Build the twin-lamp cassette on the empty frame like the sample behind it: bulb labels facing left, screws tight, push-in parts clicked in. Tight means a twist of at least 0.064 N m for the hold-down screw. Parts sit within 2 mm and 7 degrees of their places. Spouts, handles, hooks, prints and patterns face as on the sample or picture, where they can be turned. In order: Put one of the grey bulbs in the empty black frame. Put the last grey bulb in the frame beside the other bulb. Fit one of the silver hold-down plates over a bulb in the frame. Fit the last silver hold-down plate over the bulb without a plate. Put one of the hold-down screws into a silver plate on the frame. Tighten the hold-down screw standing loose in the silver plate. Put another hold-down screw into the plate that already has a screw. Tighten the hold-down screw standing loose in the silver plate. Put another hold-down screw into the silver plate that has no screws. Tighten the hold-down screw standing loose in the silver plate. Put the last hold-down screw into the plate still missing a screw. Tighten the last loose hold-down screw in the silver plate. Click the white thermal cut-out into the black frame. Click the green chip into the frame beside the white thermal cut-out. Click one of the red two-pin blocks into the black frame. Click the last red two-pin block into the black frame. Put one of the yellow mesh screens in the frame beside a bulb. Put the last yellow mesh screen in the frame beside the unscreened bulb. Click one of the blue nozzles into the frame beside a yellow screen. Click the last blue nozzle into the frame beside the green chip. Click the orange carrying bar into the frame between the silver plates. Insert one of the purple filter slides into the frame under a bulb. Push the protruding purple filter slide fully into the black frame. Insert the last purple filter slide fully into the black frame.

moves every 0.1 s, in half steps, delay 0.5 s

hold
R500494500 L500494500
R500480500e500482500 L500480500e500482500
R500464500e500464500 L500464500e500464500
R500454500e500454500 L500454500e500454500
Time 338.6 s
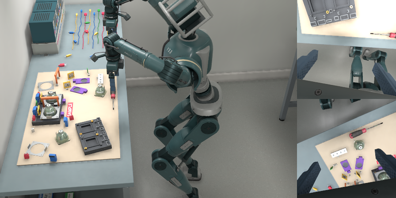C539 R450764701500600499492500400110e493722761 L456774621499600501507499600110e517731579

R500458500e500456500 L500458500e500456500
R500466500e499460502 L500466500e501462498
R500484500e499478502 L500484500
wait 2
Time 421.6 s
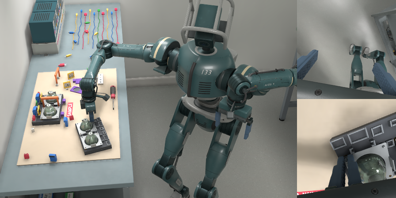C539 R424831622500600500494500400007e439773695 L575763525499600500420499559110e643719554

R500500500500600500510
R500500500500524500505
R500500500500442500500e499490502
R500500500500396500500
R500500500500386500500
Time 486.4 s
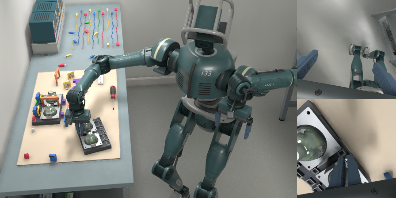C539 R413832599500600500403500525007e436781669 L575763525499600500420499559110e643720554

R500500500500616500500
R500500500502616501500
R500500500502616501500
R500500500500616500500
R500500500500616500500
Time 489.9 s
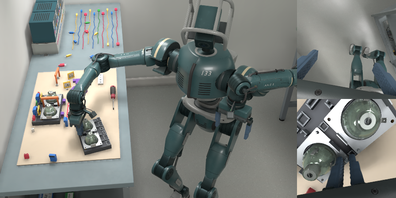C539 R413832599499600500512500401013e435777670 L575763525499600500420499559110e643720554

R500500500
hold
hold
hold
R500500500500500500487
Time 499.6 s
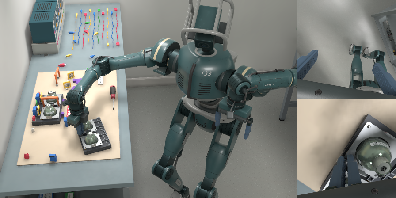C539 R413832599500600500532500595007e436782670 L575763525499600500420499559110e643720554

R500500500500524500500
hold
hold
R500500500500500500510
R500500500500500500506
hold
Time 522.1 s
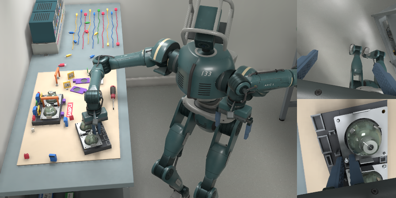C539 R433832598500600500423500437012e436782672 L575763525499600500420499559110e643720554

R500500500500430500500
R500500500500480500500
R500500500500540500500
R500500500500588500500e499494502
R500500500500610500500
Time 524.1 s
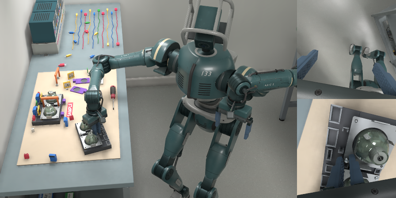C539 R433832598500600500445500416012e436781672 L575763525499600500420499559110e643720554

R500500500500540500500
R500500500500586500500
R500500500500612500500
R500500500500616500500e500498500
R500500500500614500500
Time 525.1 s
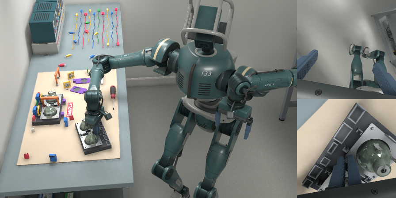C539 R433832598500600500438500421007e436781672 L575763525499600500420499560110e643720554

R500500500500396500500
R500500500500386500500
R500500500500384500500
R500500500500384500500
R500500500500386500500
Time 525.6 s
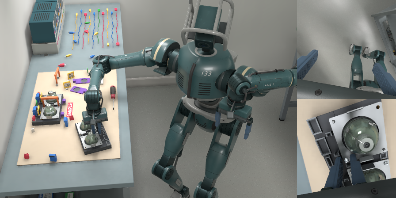C539 R433832598500600500408500461012e436782672 L575763525499600500420499559110e643720554

R500500500500392500488
R500500500500430500500
R500500500500480500500
R500500500500542500500
R500500500500588500500
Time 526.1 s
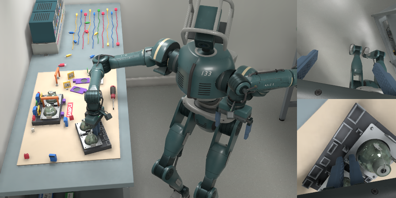C539 R433832598500600500484500401012e436781672 L575763525499600500420499559110e643720554

R500500500500610500500e499496502
R500500500500614500500
R500500500500614500500
R500500500500614500500
R500500500500616500500
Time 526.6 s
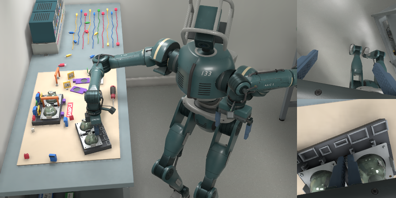C539 R433832598500600500494500400007e436781672 L575763525499600500420499559110e643720554

R500500500500600500510
R500500500500526500505
R500500500500442500500
R500500500500394500500
R500498500500386500500
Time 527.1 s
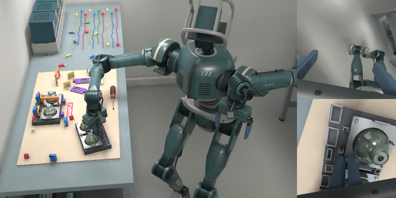C539 R433832598500600500417500444007e436782672 L575763525499600500420499559110e643720554

R500500500500384500500
R500500500500384500500
R500500500500384500500
R500498500500392500500
R500500500500430500500
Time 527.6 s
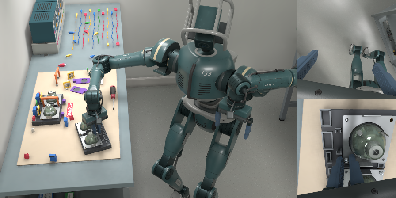C539 R433832598500600500437500422012e436781672 L575763525499600500420499559110e643720554

hold
hold
hold
hold
R500500500500500500488
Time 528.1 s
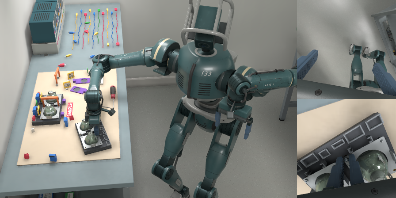C539 R433831598500600500523500403012e436781673 L575763525499600500420499559110e643720554

hold
R500500500500508500500
R500500500500546500500
R500500500500586500500
R500500500500610500500
R500500500500616500500e500498500
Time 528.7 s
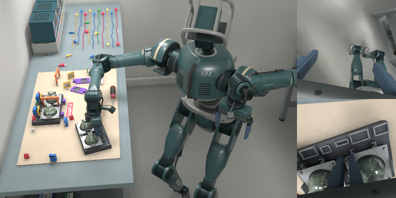C539 R433832598500600500525500403008e436781673 L575763525499600500420499559110e643720554

R500500500500616500500
R500500500500614500500
R500500500500616500500
R500500500500600500510
R500500500500524500505
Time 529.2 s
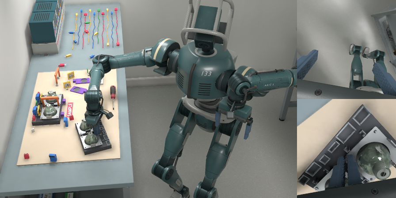C539 R433832598500600500455500411007e436781672 L575763525499600500420499560110e643720554

R500500500500440500500
R500500500500394500500
R500500500500386500500
R500500500500384500500
R500500500500384500500
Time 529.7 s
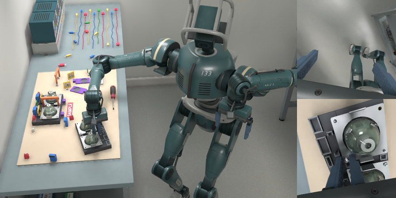C539 R433832598500600500405500468013e436782672 L575763525499600500420499559110e643720554

R500500500500386500500
R500500500500392500488
R500500500500430500500
R500500500500480500500
R500500500500542500500
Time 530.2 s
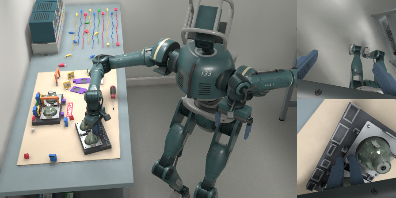C539 R433832598500600500474500404012e436781672 L575763525499600500420499559110e643720554

R500500500500588500500
R500500500500610500500e499496502
R500500500500614500500
R500500500500616500500
R500500500500616500500
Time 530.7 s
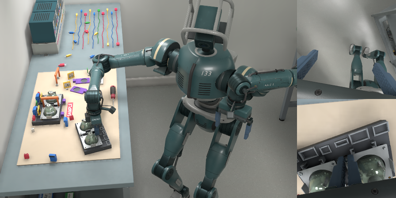C539 R433832598500600500513500401007e436781673 L575763525499600500420499559110e643720554

R500500500500614500500
R500500500500600500510
R500500500500524500505
R500500500500440500500
R500500500500394500500
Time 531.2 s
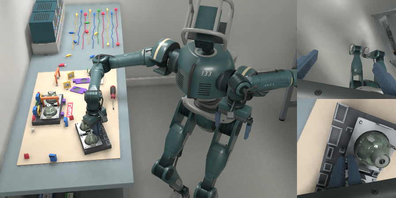C539 R433832598500600500423500436007e436781672 L575763525499600500420499559110e643720554

R500500500500386500500
R500500500500384500500
R500500500500384500500
R500500500500386500500
R500500500500394500488
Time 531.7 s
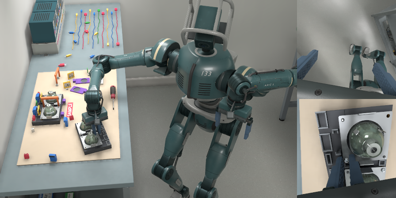C539 R433832598500600500430500429012e436782672 L575763525499600500420499559110e643720554

R500500500500430500500
R500500500500478500500
R500500500500540500500
R500500500500588500500
R500500500500610500500
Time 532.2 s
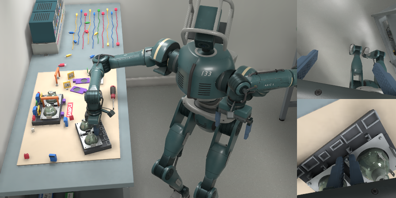C539 R433832598500600500512500401009e436781673 L575763525499600500420499559110e643720554

R500500500500616500500e500498500
R500500500500616500500
R500500500500616500500
R500500500500614500500
R500500500500600500510
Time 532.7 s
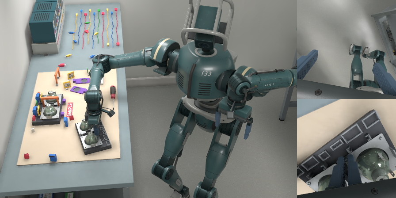C539 R433832598500600500474500403007e436781672 L575763525499600500420499559110e643720554

R500500500500524500505
R500500500500440500500
R500500500500394500500
R500500500500386500500
R500500500500384500500
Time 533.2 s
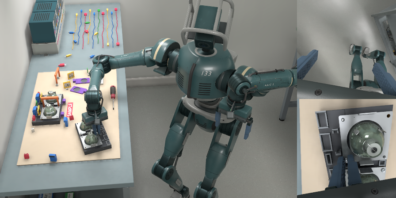C539 R433832598500600500405500469007e436782672 L575763525499600500420499559110e643720554

R500500500500384500500
R500500500500384500500
R500500500500392500488
R500498500500430500500
R500498500500480500500
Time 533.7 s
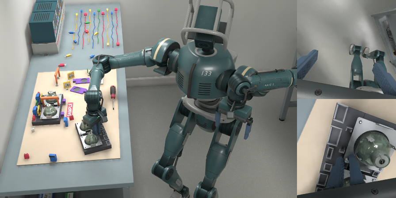C539 R433832598500600500464500407012e436781672 L575763525499600500420499559110e643720554

R500498500500542500500
R500498500500588500500
R500498500500610500500e499496502
R500498500500614500500
R500498500500616500500
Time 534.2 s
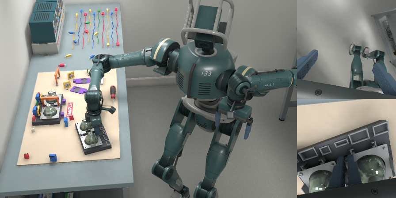C539 R433832598500600500520500402007e436781673 L575763525499600500420499559110e643720554

R500498500500616500500
R500498500500614500500
R500498500500600500510
R500498500500524500505
R500500500500442500500
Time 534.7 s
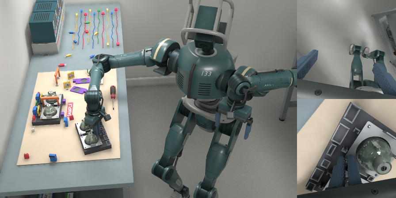C539 R433832598500600500430500428007e436781672 L575763525499600500420499559110e643720554

R500502500500396500500
R500502500500386500500
R502500501500386500500
R500500500500384500500
R500500500500384500500
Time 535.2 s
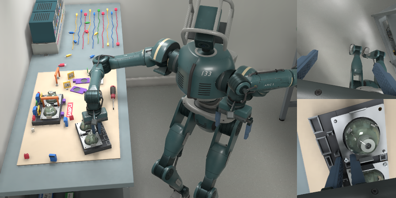C539 R433832598500600500412500453012e436782672 L575763525499600500420499559110e643720554

R500500500500392500500
R500500500500430500500
R500500500500472500500
hold
hold
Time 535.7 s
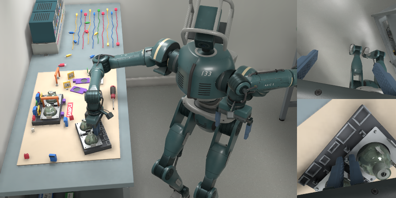C539 R433832598500600500493500400012e436781673 L575763525499600500420499559110e643720554

hold
R500500500501500498488
hold
R500500500500508500500
R500500500500546500500
R500500500500588500500
R500500500500610500500
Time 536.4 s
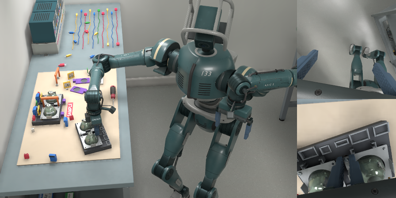C539 R433832598500600500525500403008e436781673 L575763525499600500420499559110e643720554

R500500500500614500500e500498500
R500500500500614500500
R500500500500614500500
R500500500502616501500
R500500500502602501510
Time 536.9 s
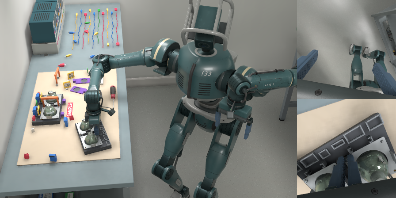C539 R433832598500600500474500403007e436782673 L575763525499600500420499559110e643720554

R500500500500524500505
R500500500500440500500
R499500502500396500500
R500498500500386500500
R500500500500384500500
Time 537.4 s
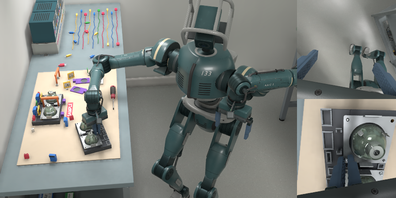C539 R433832598500600500408500461007e436782672 L575763525499600500420499559110e643720554

R500500500500384500500
R500500500500384500500
R500500500500392500488
R500500500500432500500
R500500500500480500500
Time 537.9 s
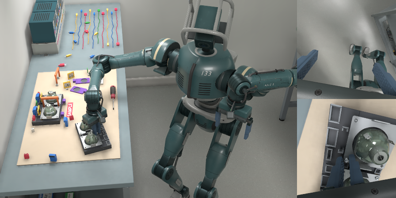C539 R433832598500600500454500411012e436781672 L575763525499600500420499559110e643720554

R500500500500540500500
R500500500500588500500
R500500500500610500500e499496502
R500500500500614500500
R500500500500616500500
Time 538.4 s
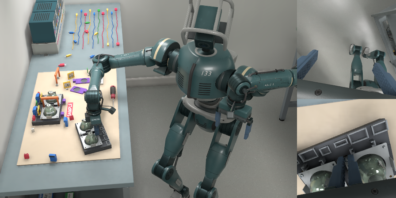C539 R433832598500600500523500403007e436781673 L575763525499600500420499559110e643720554

R500500500500616500500
R500500500500616500500
R500500500500600500510
R500500500500524500505
R500500500500440500500
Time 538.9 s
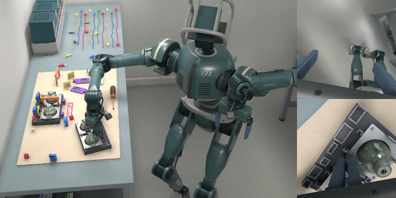C539 R433832598500600500447500416007e436781673 L575763525499600500420499559110e643720554

R500500500500396500500
R500500500500386500500
R500500500500384500500
R500500500500384500500
R500500500500386500500
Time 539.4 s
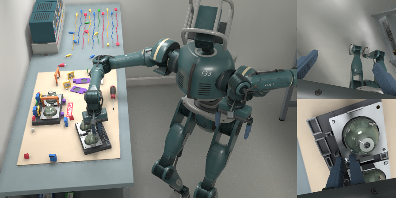C539 R433832598500600500408500462012e436782672 L575763525499600500420499559110e643720554

R500500500500392500488
R500498500500430500500
R500498500500480500500
R500500500500540500500
R500500500500586500500
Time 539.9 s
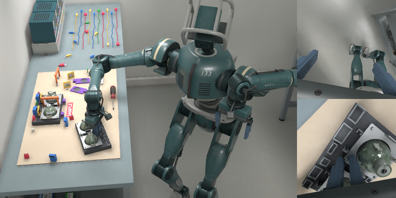C539 R433832598500600500494500400012e436781673 L575763525499600500420499559110e643720554

R500500500500610500500
R500498500500616500500e500498500
R500498500500616500500
R500498500500616500500
R500498500500616500500
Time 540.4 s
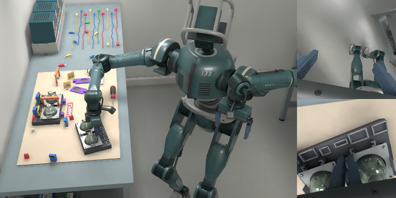C539 R433832598500600500495500400007e436781673 L575763525499600500420499559110e643720554

R500498500500602500510
R500498500500524500505
R500498500500440500500
R502502501500394500500
R500502500500386500500
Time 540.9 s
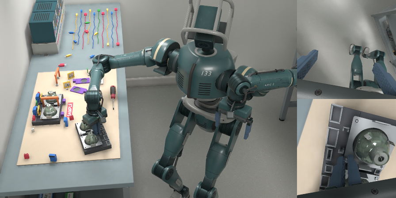C539 R433832598500600500412500453007e436782672 L575763525499600500420499559110e643720554

R500500500500386500500
R500500500501386498500
R500500500501384498500
R500500500500392500488
R500500500500430500500
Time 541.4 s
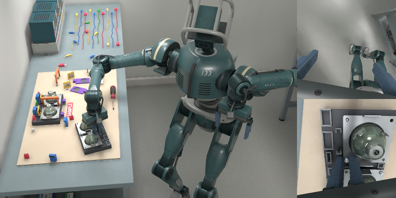C539 R433832598500600500430500429012e436782673 L575763525499600500420499559110e643720554

R500500500500480500500
R500500500500540500500
R500500500500586500500e499496502
R500500500500610500500
R500500500500616500500
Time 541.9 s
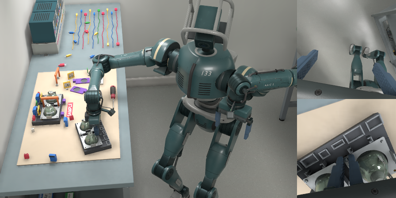C539 R433832598500600500522500403007e436781672 L575763525499600500420499559110e643720554

R500500500500616500500
R500500500500614500500
R500500500500614500500
R500500500500600500510
R500500500500526500505
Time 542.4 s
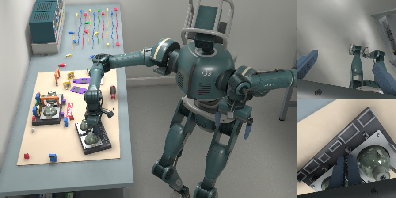C539 R433832598500600500464500407007e436781673 L575763525499600500420499559110e643720554

R500500500500442500500
R500500500500394500500
R500500500500384500500
R499500502500386500500
R499500502500384500500
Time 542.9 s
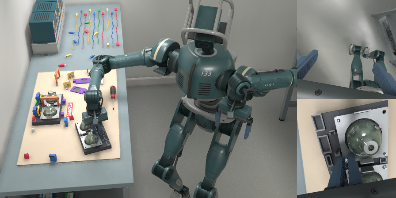C539 R433832598500600500405500468014e436782673 L575763525499600500420499559110e643720554

R500500500500384500500
R501500498500392500500
R501500498500430500500
R500498500500472500500
hold
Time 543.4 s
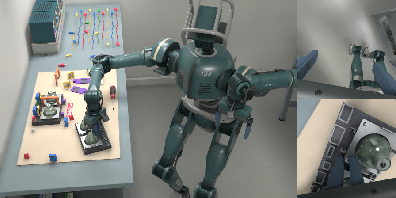C539 R433832598500600500464500407012e436781673 L575763525499600500420499559110e643720554

hold
R500502500
R500502500500500500488
hold
R500500500500508500500
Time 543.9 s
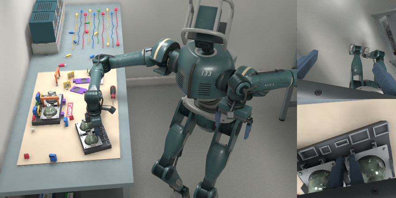C539 R433832598500600500525500403012e436781672 L575763525499600500420499559110e643720554

R500500500500546500500
R500500500500586500500e499496502
R500500500500610500500
R500500500500614500500
R499500502500616500500
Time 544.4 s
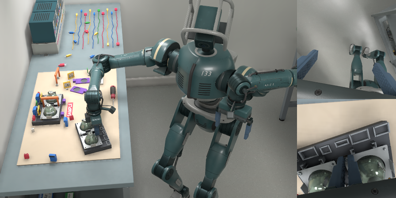C539 R433832598500600500523500403007e436781672 L575763525499600500420499559110e643720554

R499500502500616500500
R499500502500616500500
R500500500500600500510
R500500500500524500505
R500500500500442500500
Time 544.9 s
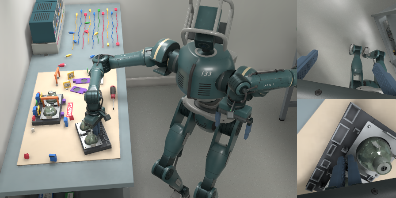C539 R433832598500600500438500421007e436781673 L575763525499600500420499559110e643720554

R499500502500394500500
R499500502500386500500
R499500502500384500500
R500500500500384500500
R501500498500384500500
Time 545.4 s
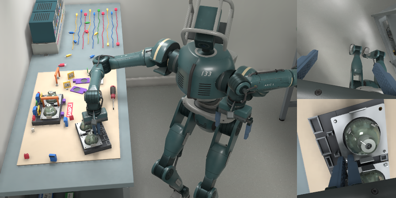C539 R433832598500600500417500445007e436782673 L575763525499600500420499559110e643720554

R501500498500392500488
R500500500500430500500
R500500500500480500500
R500500500500542500500e499494502
R500500500500588500500
